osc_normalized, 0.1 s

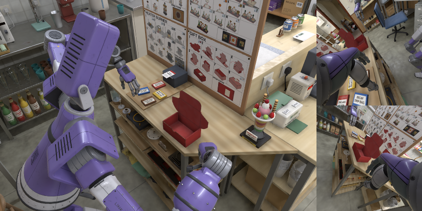R 472 -236 987, 7 16 -99, 38 91 17, 25, tips 15 27 124, 24 67 126, 7 67 126, -10 40 66. L 340 365 964, 0 0 -100, -40 92 0, 76, tips 15 -1 125, 21 -92 126, 4 -93 125, -12 -93 121. Base. Camera 138 -734 1800, 24 71 -66, 93 -37 -6

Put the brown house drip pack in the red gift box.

[0.000, 0.000, 0.000, 0.000, 0.000, 0.000, 0.47, 0.000, 0.000, 0.000, 0.000, 0.000, 0.000, 0.000, 0.000, 0.000, 0.000, 0.000, 0.000, 0.000, 0.000, 0.000, 0.000, 0.000, 0.000, -0.59, 0.000, 0.000, 0.000, 0.000, 0.000, 0.000, 0.000, 0.000, 0.000, 0.000, 0.000, 0.000, 0.002, 0.095, -0.076]
